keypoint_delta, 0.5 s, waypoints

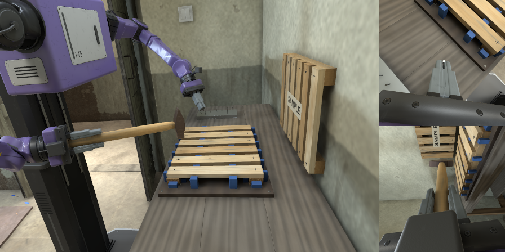R -272 243 592, 96 2 30, 3 99 -15, 25. L 23 307 1000, 34 75 -57, -86 0 -51, 1. Base. Camera 1193, -4 36 93, 100 10 0

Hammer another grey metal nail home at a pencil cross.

R500502500500518496500469504 L464497368478502494488501494 B500500500
